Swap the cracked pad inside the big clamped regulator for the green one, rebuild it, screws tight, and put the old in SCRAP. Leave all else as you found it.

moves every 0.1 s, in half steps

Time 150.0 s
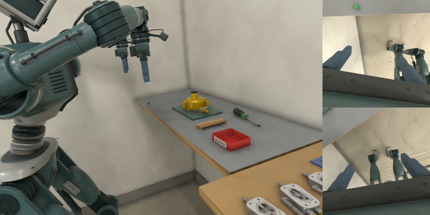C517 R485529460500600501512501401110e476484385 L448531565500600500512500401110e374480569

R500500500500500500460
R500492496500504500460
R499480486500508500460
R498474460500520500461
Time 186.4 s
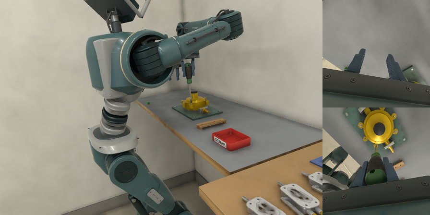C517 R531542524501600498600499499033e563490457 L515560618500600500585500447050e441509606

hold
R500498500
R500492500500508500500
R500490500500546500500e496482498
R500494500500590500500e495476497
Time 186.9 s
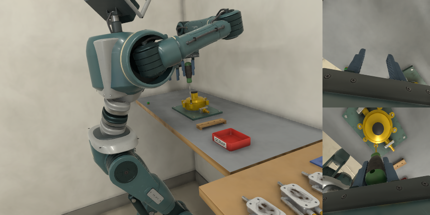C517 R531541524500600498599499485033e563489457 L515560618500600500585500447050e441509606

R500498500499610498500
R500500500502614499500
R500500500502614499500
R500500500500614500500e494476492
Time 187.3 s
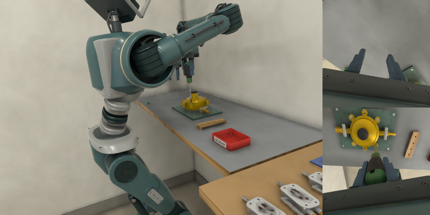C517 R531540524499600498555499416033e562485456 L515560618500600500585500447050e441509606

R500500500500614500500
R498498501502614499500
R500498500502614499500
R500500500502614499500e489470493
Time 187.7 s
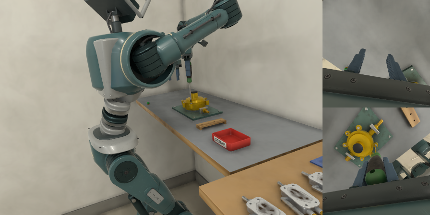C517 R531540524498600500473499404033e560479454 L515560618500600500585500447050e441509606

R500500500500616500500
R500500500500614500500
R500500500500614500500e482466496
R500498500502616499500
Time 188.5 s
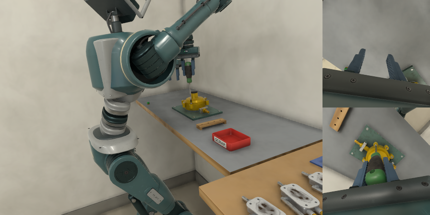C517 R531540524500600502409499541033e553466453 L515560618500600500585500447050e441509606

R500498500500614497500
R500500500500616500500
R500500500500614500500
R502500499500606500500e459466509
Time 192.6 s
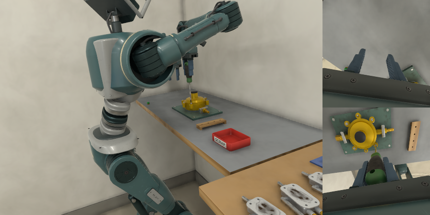C517 R531540524499600498536499407033e561483455 L515560618500600500585500447050e441509606

R500498500500614500500e491472495
R500498500500614500500
R500500500502612499500
R500500500502614499500
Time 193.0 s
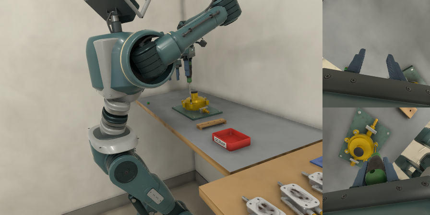C517 R531540524498600500453499412033e559477454 L515560618500600500585500447050e441509606

R500500500500614500500e483468498
R500500500500616500500
R500498503500616500500
R501498502499614498500
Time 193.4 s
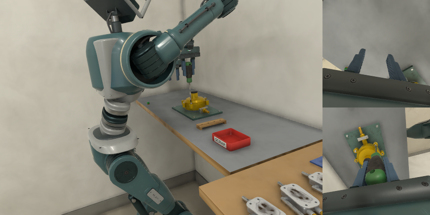C517 R531540524498600501403499478033e556470453 L515560618500600500585500447050e441509606

R501500502500614497500e474462503
R500500500502616499500
R499498498502616499500
R502498499500614500500e465462504
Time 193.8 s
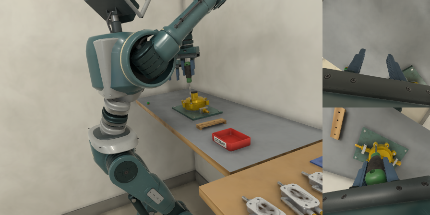C517 R531540524501600502419499559033e550463454 L515560618500600500585500447050e441509606

R500500500500614500500
R500500500500614500500
R500500500500606500500
R500506500500566500500
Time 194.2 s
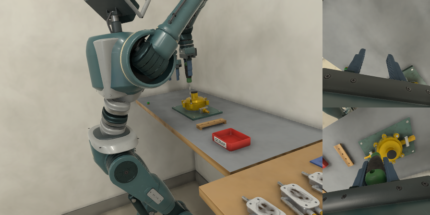C517 R532540524501600501480499598033e542455455 L515560618500600500585500447050e441509606

R500514500499516498500
R500510500500456500500
R500506500500410500500
R500506500501388502500
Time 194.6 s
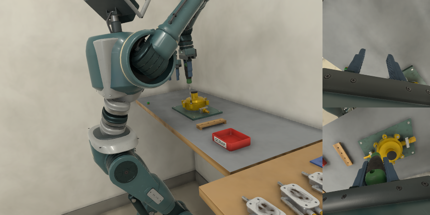C517 R531542524502600501467500595033e545458455 L515560618500600500585500447050e441509606

R500506500500384503500e537536492
R500506500500384503500
R500506500498384501500
R500506500500382503500
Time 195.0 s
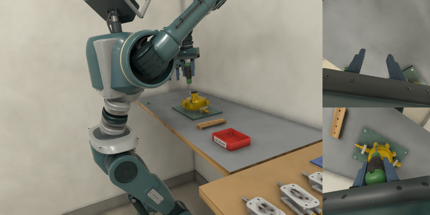C517 R531541524501600501407500538033e552465454 L515560618500600500585500447050e441509606

R502506499500384503500
R502506499500384503500e524534499
R500506500500382503500
R500506500498382501500
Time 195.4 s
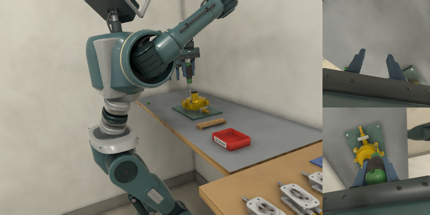C517 R531541524499600501411499454033e557472454 L515560618500600500585500447050e441509606

R499506498500384503500
R500506497500382503500e516532500
R500506497500382503500
R500506500498384501500
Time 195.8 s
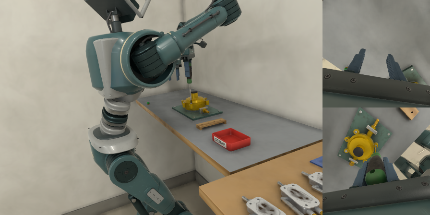C517 R531541524499600500476499403033e560479454 L515560618500600500585500447050e441509606

R500506500498382501500
R502506499498382501500e508526504
R502506499500382503500
R502506499498382501500
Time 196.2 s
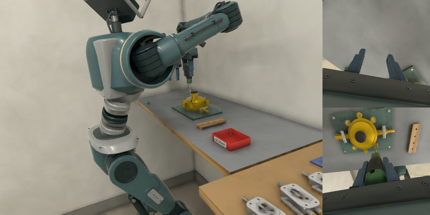C517 R531541524499600498558499419033e562484456 L515560618500600500585500447050e441509606

R502506499498384501500
R502506499498384501500e505520503
R502506499498390501500
R500506500498432501500
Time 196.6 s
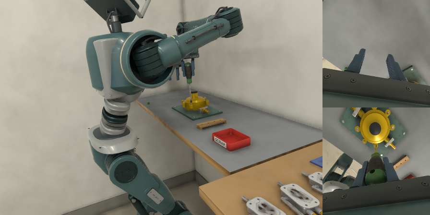C517 R531541524501600498599499488033e563489456 L515560618500600500585500447050e441509606

R500506500500474500500
hold
R502506499500498500500
R502504499
R502498499
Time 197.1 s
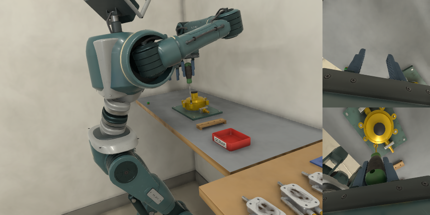C517 R531541524501600498600499499033e563489457 L515560618500600500585500447050e441509606

R502492499500506500500
R500490500500546500500
R500494500500590500500
R500498500500610500500e495478497
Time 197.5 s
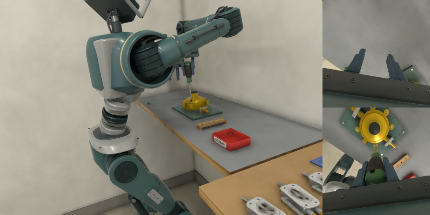C517 R531540524500600498594499466033e563487456 L515560618500600500585500447050e441509606

R500500500500614500500
R500500500502616499500
R500500500502616499500e492474493
R500498500500614500500
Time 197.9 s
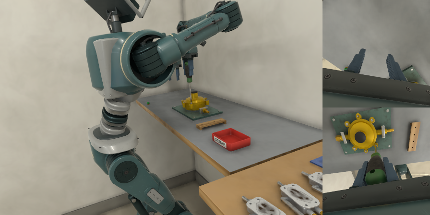C517 R531540524499600498546499411033e561482455 L515560618500600500585500447050e441509606

R500498500500614500500
R500500500502616499500
R498500501502614499500e488468494
R498500501500614500500
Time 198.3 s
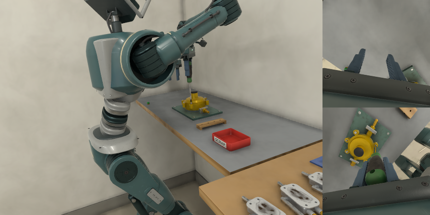C517 R531540524498600500453499412033e559477454 L515560618500600500585500447050e441509606

R500500500500614500500
R500500500502614499500
R500498500502614499500e478462497
R500498500500614500500
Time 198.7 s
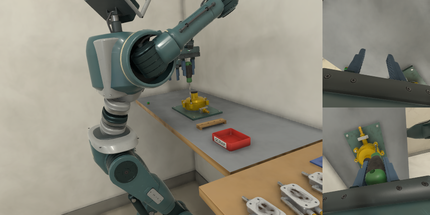C517 R531540524499600502403499477033e556470453 L515560618500600500585500447050e441509606

R501500502500616500500
R501500502499614498500
R500498500499614498500e465460504
R500498500502616499500
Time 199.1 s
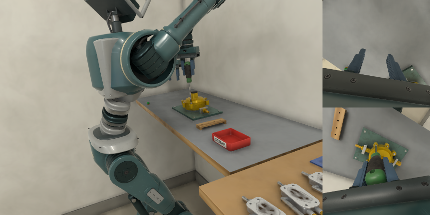C517 R531540524500600501413500550033e550462454 L515560618500600500585500447050e441509606

R500500500502614499500
R502500499500614500500
R502500499500606500500
R500506500500568500500
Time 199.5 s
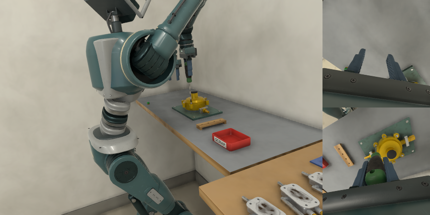C517 R532540524502600501490499599033e542455455 L515560618500600500585500447050e441509606

R500514500499516498500
R500512500500454500500e514512502
R500506500500404500500e532526492
R500506500498382501500
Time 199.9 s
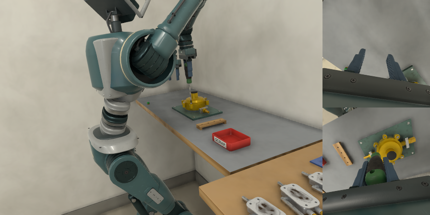C517 R531541524502600501466500594033e544457455 L515560618500600500585500447050e441509606

R500506500500378503500
R502506499500378503500
R500506500500378503500e533538494
R500506500500378503500
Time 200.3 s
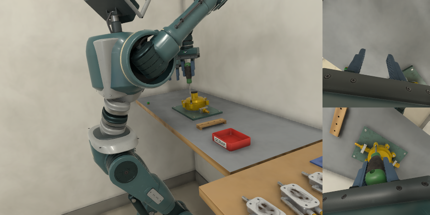C517 R531541524501600501410500543033e552465454 L515560618500600500585500447050e441509606

R500506500500378503500
R499506498500378503500
R499506498500376503500e523538500
R499506498500376503500
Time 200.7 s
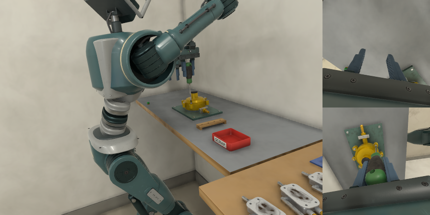C517 R531541524499600501410500456033e557473454 L515560618500600500585500447050e441509606

R502506499498378501500
R502506499498378501500
R502506499498378501500e514532504
R502506499498378501500
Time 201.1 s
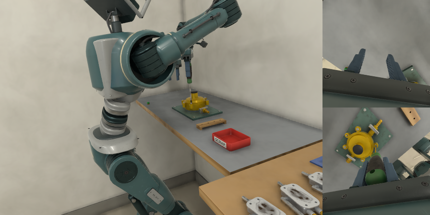C517 R531541524499600499490499401033e560480455 L515560618500600500585500447050e441509606

R502506499498378501500
R502506499498378501500e508524504
R502506499498376501500
R500506500498378501500
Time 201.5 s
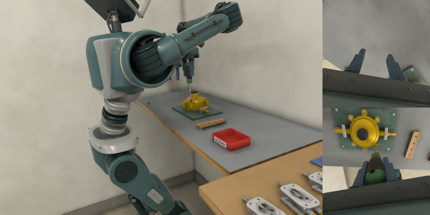C517 R531541524500600498571499430033e562485456 L515560618500600500585500447050e441509606

R500504500498384501500
R502494499498416501500
R502484499498452501500
R500484500500478500500
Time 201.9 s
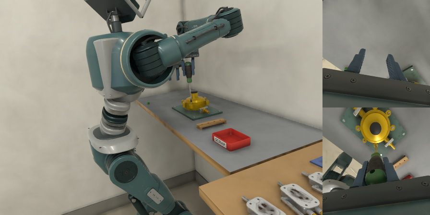C517 R531540524500600498599499485033e563488456 L515560618500600500585500447050e441509606

hold
hold
hold
R500486500500506500500
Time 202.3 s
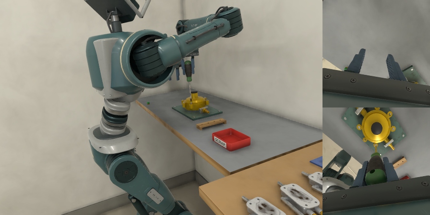C517 R531539524501600498599499487033e563488457 L515560618500600500585500447050e441509606

R500474500500518500500e493478498
R504474502500552500500e492472496
R508482504500586500500e492474496
R511488504502606499500
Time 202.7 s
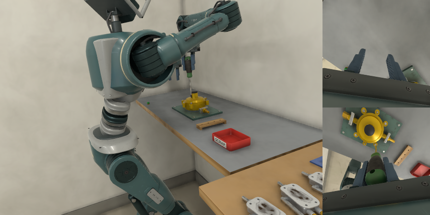C517 R532534524500600498583499444033e561483456 L515560618500600500585500447050e441509606

R511492504502610499500
R511492504500610500500
R512494506500610500500e491474495
R513494507502612499500e489470493
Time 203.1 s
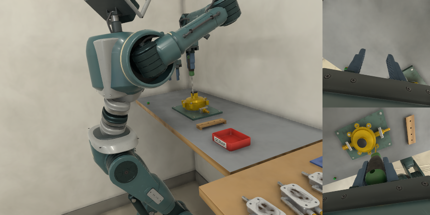C517 R535533525498600499514499401033e560478455 L515560618500600500585500447050e441509606

R515494506502610499500e489474493
R516494508502610499500e488476494
R516496508500612500500e488476497
R518498506500612500500e486474498
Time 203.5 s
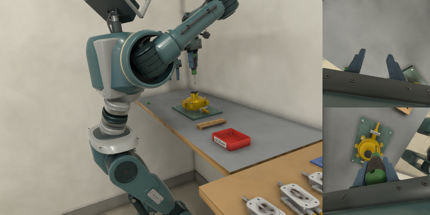C517 R539532527498600500436499423033e557473453 L515560618500600500585500447050e441509606

R519498508502612499500
R519498508502610499500
R519498508500610500500
R519500508500612500500
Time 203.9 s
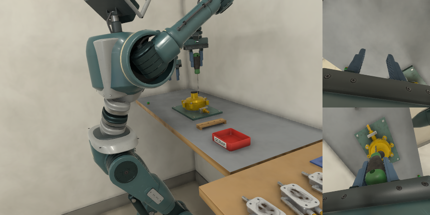C517 R543531529499600502400499495033e554468453 L515560618500600500585500447050e441509606

R519500508499612498500e475472507
R519500508500612497500e473470508
R518500506500612497500e475474510
R517504505500610500500e476478511
